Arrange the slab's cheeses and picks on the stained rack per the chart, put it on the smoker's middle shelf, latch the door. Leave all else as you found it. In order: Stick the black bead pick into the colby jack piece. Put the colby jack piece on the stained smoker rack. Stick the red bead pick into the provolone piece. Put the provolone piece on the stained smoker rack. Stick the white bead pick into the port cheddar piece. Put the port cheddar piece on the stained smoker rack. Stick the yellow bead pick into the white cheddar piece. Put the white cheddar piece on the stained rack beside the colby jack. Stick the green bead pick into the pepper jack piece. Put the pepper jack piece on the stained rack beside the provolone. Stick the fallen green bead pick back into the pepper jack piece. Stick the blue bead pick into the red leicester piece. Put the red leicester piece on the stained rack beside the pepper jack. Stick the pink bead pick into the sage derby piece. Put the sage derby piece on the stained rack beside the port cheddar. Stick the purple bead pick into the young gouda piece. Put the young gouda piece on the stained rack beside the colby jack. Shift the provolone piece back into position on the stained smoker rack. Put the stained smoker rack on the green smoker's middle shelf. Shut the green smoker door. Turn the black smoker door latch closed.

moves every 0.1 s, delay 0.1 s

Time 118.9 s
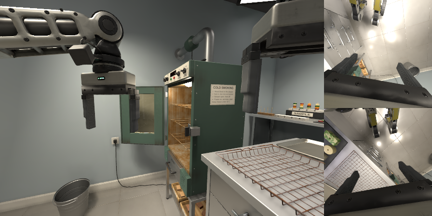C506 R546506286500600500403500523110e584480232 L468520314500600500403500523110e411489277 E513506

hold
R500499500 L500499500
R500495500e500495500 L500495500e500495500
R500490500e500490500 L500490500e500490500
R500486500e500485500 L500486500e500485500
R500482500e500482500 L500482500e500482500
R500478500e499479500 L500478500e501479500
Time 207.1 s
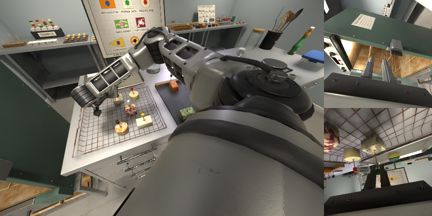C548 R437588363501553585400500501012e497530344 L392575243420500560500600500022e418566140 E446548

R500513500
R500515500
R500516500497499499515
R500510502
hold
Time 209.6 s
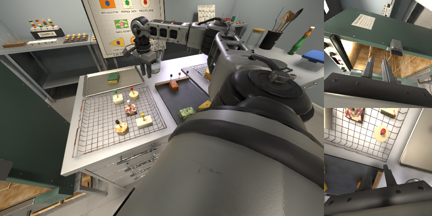C548 R481580384500600501424499565030e543528350 L392575243420500561500600500022e418566140 E446548

R554505535500523500500
R553506535500522499500
R549507533500521499500
R543507530500518500500
R529510520501512500500
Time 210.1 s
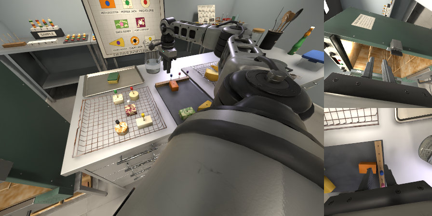C548 R509584402500600500457500590030e555529346 L392575243420500560500600500022e418566140 E446548

R514512510501506499500
R504509504
hold
hold
hold
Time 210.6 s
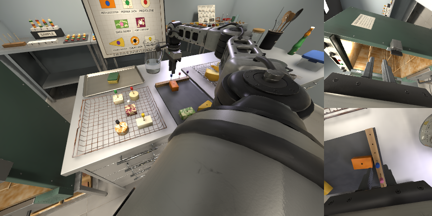C548 R515587406500600500464500593030e555530346 L392575243420500560500600500022e418566140 E446548

R499507499
R498514498
R499517498
R499516499
R500511500500500501500
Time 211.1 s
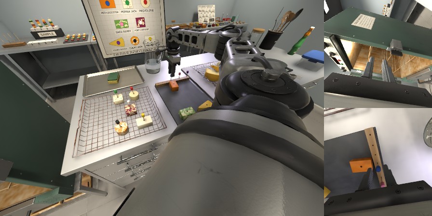C548 R514593405500600500464500593030e555531346 L392575243420500560500600500022e418566140 E446548

R500505500499500501479
R500501501
hold
hold
hold
R500496501501500500500
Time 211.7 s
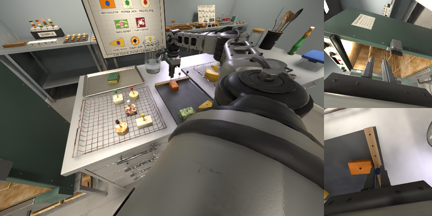C548 R514595405500600499464501593013e555532346 L392575243420500560500600500022e418566140 E446548

R500491501
R500483500
R500477500500501500500e503492500
R501477498500509500500e504493499
R501482495500519500500e506496498
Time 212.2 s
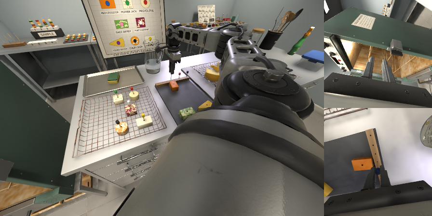C548 R514588405500600500466500594013e556531346 L392575243420500560500600500022e418566140 E446548

R502490491500529500500e509498497
R503496489500536500500
R503499489500540500500
R504499489499541500500
R503499489499541500500
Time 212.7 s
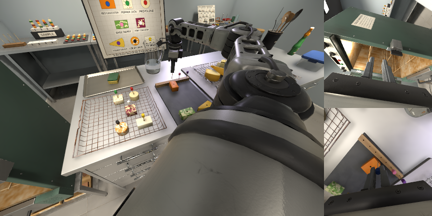C548 R516584401500600501525499597013e560529344 L392576243420500560500600500022e418566140 E446548

R503498489500541500500
R503498488500541500500
R503499489500541500500
R503500490500540500500
R502501492500538500500
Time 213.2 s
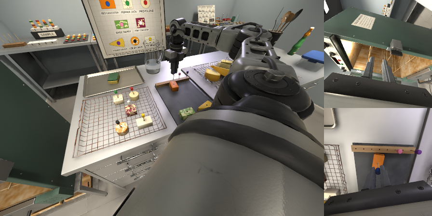C548 R517583395500600501585500553013e566529341 L392576243420500560500600500022e418566140 E446548

R502505493499526500500
R501509495499513500500
R501507497500505500500
hold
hold
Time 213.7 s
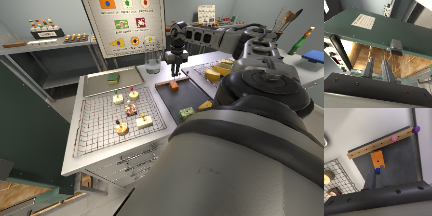C548 R518586392500600500597500523013e568530340 L392576243420500560500600500022e418566140 E446548

hold
R500502501
R500504501
R500507500
R500509500
R500511500
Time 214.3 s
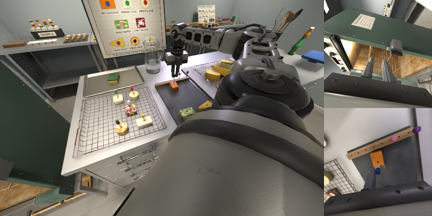C548 R518587392500600500597500523013e568530340 L392576243420500560500600500022e418566140 E446548

R500512500
R500510500
R500506500500500500540
R500503500500500500540
R500500500500500500537
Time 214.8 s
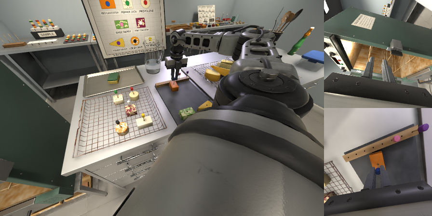C548 R518592392500600500597500523021e568530340 L392576243420500560500600500022e418566140 E446548

hold
hold
hold
hold
hold
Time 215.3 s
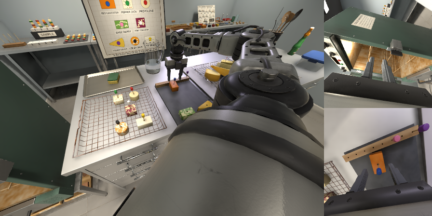C548 R518592392500600500597500523058e568530340 L392576243420500560500600500022e418566140 E446548

R500506499
R500513499
R500522499
R500526500
R501524500
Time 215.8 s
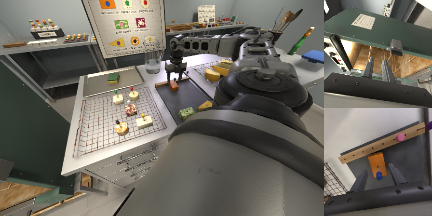C548 R518599391500600500597500523058e567531340 L392576243420500560500600500022e418566140 E446548

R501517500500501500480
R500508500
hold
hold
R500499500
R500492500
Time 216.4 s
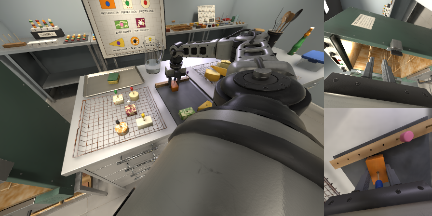C548 R518605392500600500598500522041e566532341 L392576243420500560500600500022e418566140 E446548

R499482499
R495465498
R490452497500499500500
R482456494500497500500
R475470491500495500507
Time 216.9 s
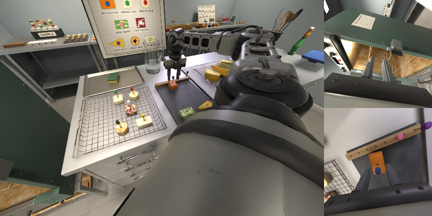C548 R515589391500600500597500523038e567530340 L392576243420500560500600500022e418566140 E446548

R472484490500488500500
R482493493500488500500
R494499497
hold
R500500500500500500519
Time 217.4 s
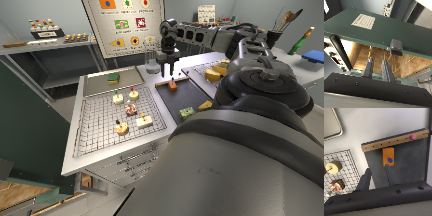C548 R506583387500600501593500536039e563530343 L392576243420500560500600500022e418566140 E446548

R503500501500502500500
R509500504500504500500
R518503508500508500500
R525507511500511500500
R522518510499510500500
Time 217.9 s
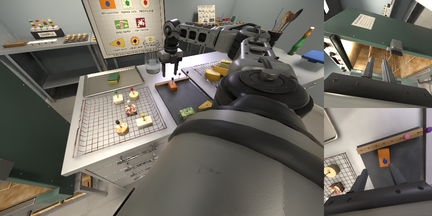C548 R512583389500600501596500528058e565530342 L392576243420500560500600500022e418566140 E446548

R511531505
R503539501
R499539500
R500532500
R500522500501500500480
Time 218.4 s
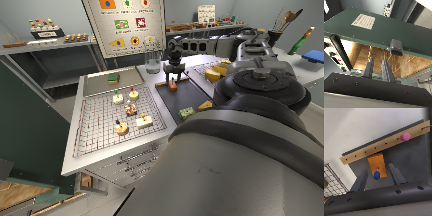C548 R516601391500600499598500522058e566531341 L392576243420500560500600500022e418566140 E446548

R500512500
hold
R500502500
hold
R500497500500500500496
R500489500
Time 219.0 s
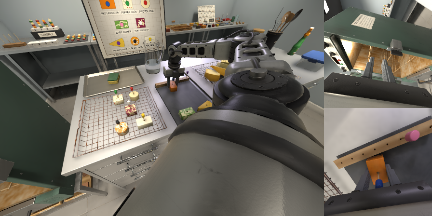C548 R516605392500600500598500522041e565532342 L392576243420500560500600500022e418566140 E446548

R497472499
R493455497
R485453495500499500500
R477463492499497500500
R473477490499490500500
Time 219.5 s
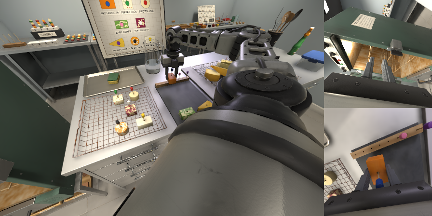C548 R512587390500600500597500523041e566531341 L392576243420500560500600500022e418566140 E446548

R473487490500482500500
R468494488500477500500
R459498484500475500500
R451500481500475500500e470500512
R447500480500475500500e465499511
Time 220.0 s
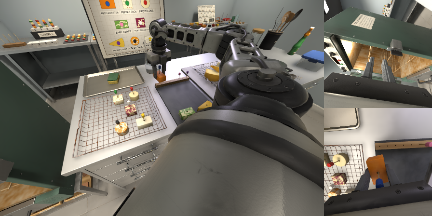C548 R493582383500600500583500556041e557531346 L392576243420500560500600500022e418566140 E446548

R446499480500475500500e460500510
R446500480500474500500e458501508
R446500480500474501500
R446500480500475501500
R446500479500475500500
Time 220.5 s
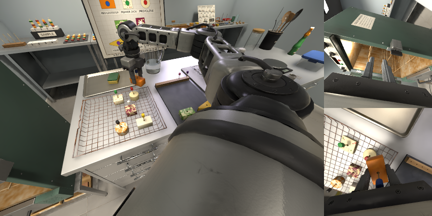C548 R464582373500600500548500588041e535531351 L392576243420500560500600500022e418566140 E446548

R446499479500474500500
R446500480500474501500
R446500480500475501500
R450500481501475500500
R455501483501476500500
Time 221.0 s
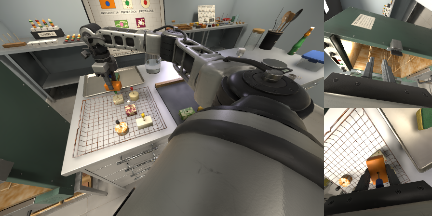C548 R435582362500600499502501600041e508532348 L392576243420500560500600500022e418566140 E446548

R464504487500477501500
R472507490500479501500
R476515491500485500500
R476526491500493500500
R480536493
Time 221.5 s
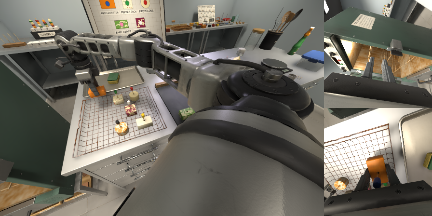C548 R418587355500600500467500594041e489533339 L392576243420500560500600500022e418566140 E446548

R489541496
R496537498
R499527500
R500516501
R500509500500500500513
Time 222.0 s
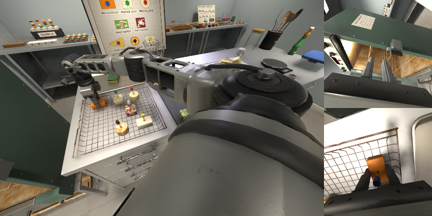C548 R414605354500600500467500594041e482541332 L392576243420500560500600500022e418566140 E446548

hold
hold
hold
hold
R500499500
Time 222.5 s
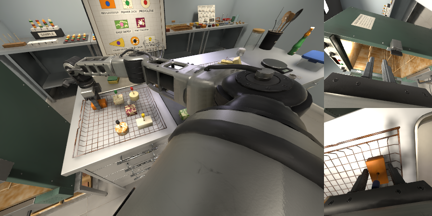C548 R413607354500600500467500594054e481542332 L392576243420500560500600500022e418566140 E446548

hold
hold
R500495500
R500487500
R501473500
R502458501
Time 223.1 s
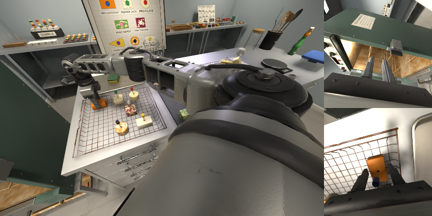C548 R414603354500600500467500594054e482541332 L392576243420500560500600500022e418566140 E446548

R509457505501504501500
R519466509500510500476
R529480515500520500500
R533491518500530500500
R540499520500536500500
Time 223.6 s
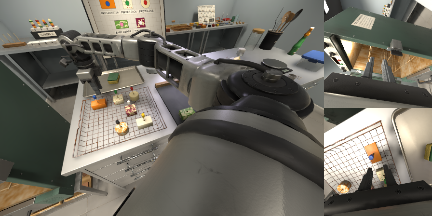C548 R423586359499600501487499599030e491533340 L392576243420500560500600500022e418566140 E446548

R546501523499538500500
R550502525499539500500
R551502526499540499500
R551501526500540499500
R551501525500540500500
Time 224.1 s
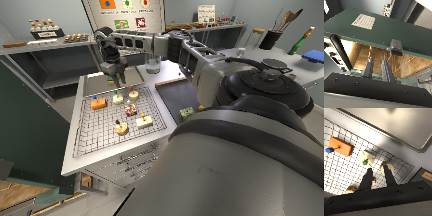C548 R448586371500600500556500583030e515534349 L392576243420500561500600500022e418566140 E446548

R551501525500540500500
R550501526500540500500
R550501526500540499500
R550501525500539499500
R551501526500539500500
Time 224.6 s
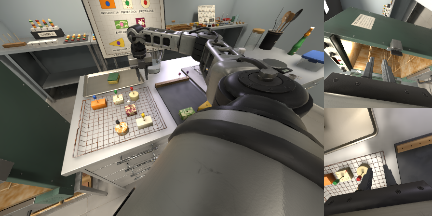C548 R475587385500600500597499524030e537534350 L392576243420500560500600500022e418566140 E446548

R551501526500540500500
R551501525500540500500
R550502525500539500500
R550501526500539500500
R550501526500539500500
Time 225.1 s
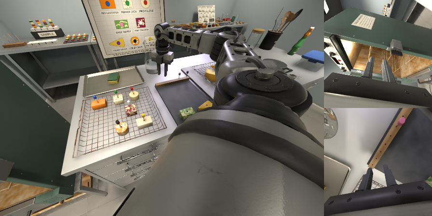C548 R503587398500600500588500452030e552533347 L392576243420500560500600500022e418566140 E446548

R548501525500538499500
R546501523500536499500
R537501519500529500500
R527501514500521500500
R515500508500512500500
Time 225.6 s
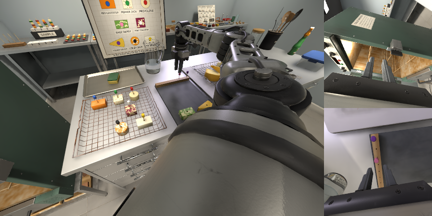C548 R526588410500600499543499410030e558532345 L392576243420500560500600500022e418566140 E446548

hold
hold
hold
hold
R500507500501500499500
R501515500
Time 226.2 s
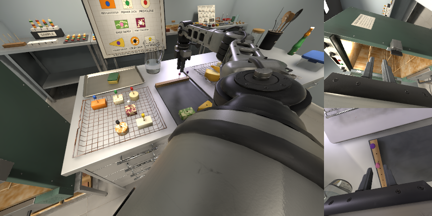C548 R528588411500600499537499407030e558532345 L392576243420500560500600500022e418566140 E446548

R501519500
R500517500
R499511500e499498501
R500505500500500500479
hold
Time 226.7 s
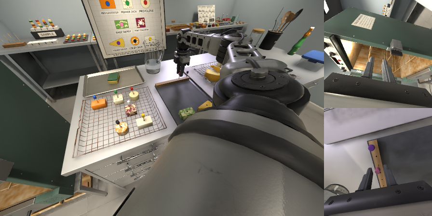C548 R529596411501600500537500407030e557533345 L392576243420500560500600500022e418566140 E446548

hold
hold
hold
R500496500500500500496
R500491500
R500483501
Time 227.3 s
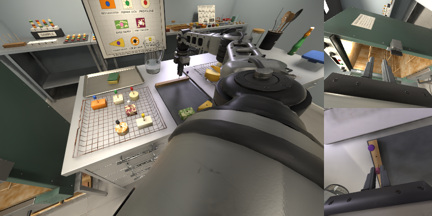C548 R529595411501600500536500407013e557533345 L392576243420500560500600500022e418566140 E446548

R500478499501499500500
R500478491501495500500
R501482480500489500500
R501489465499479500500
R501495452499471500500
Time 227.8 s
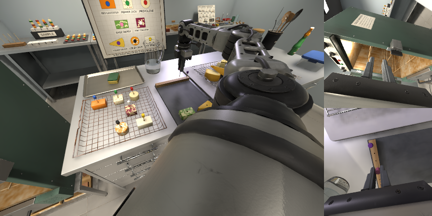C548 R529585407501600501544501410013e563530343 L392576243420500560500600500022e418566140 E446548

R502499445499468500500
R502499444499468501500
R501500444499467501500
R501500444499467500500
R502499443499467500500e525498473
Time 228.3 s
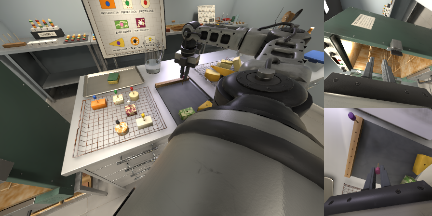C548 R529584379500600501585501448013e582527329 L392576243420500560500600500022e418566140 E446548

R502499443499467500500
R501499444499467500500
R501500445499467500500
R501499448499468500500
R502500454499471500500
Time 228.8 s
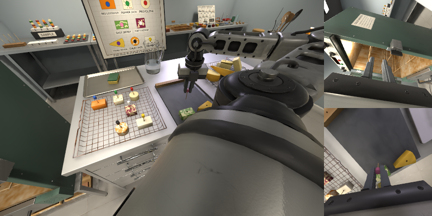C548 R530583350500600501600500505013e593525315 L392576243420500560500600500022e418567140 E446548

R501506469499481500500
R500511484499491500500
R500508495
hold
R500500500
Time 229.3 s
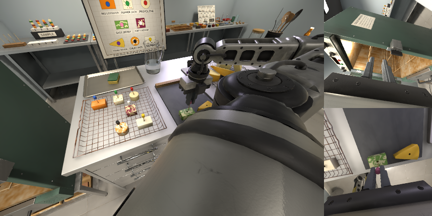C548 R530586335500600500594500535013e597524308 L392576243420500560500600500022e418567140 E446548

hold
hold
R499502500e500504501
R498504501
R498506501
R499508501
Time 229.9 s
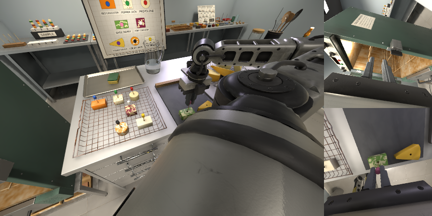C548 R530587336500600500594500535013e596525308 L392576243420500560500600500022e418566140 E446548

R500511500
R500512500
R500510500
R500507500500500500540
R500502500500500500540
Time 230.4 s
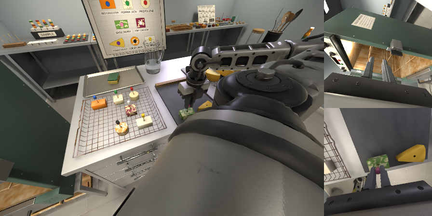C548 R530592336500600500594500534013e596524310 L392576243420500560500600500022e418566140 E446548

R500500500500500500540
R500499500500500500528
hold
hold
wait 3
R500506499
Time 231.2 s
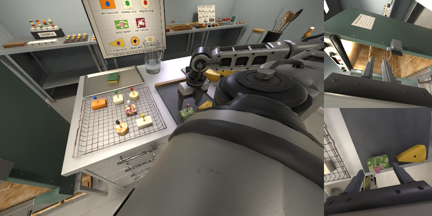C548 R530593336500600500594500534080e596524310 L392576243420500560500600500022e418566140 E446548

R501513499
R501522499
R501527499
R500523499e495502508
R500516500500500500486e496504506
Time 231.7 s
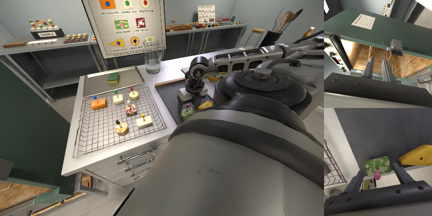C548 R530601335500600500594500534080e594523312 L392576243420500560500600500022e418566140 E446548

R500508500
R500503500
hold
R500501500
R500495500
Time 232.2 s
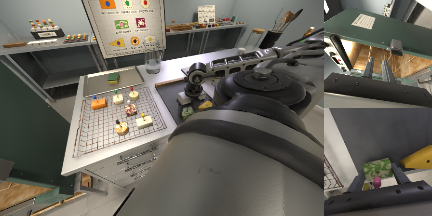C548 R530604335500600500594500534069e594524314 L392576243420500560500600500022e418566141 E446548

R499485500
R496468500
R491455500
R475455499
R457463499
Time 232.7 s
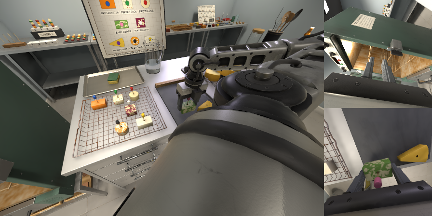C548 R527590335500600501594500534069e595524312 L392575243420500560500600500022e418566140 E446548

R444478499
R439491499
R437498498500501500500
R437500498
R436500498e433507534 Le500500501
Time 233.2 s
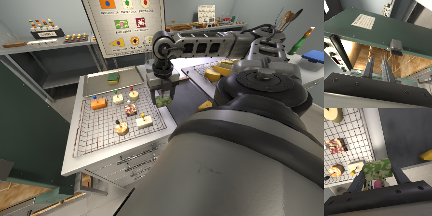C548 R496582335501600500594499533069e572529338 L392576243420500560500600500022e418566140 E446548

R436500498
R436499499
R437500498
R437500499
R438501499500500501500
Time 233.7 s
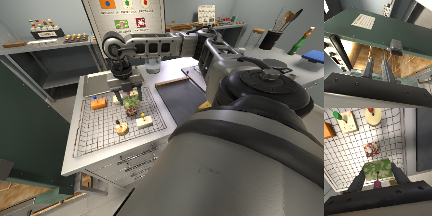C548 R463582334501600500594499533069e536532350 L392576243420500560500600500022e418566140 E446548

R441506499
R448513499
R460523500
R472532500
R485539501
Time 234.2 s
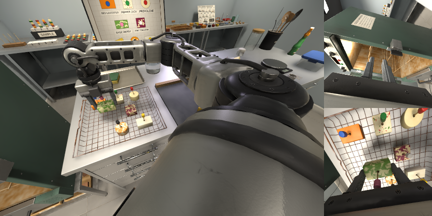C548 R436589334501600500594499533069e508536347 L392576243420500560500600500022e418566140 E446548

R493541501
R498533501
R500522501e501506499
R501512501
R501507500500500500513
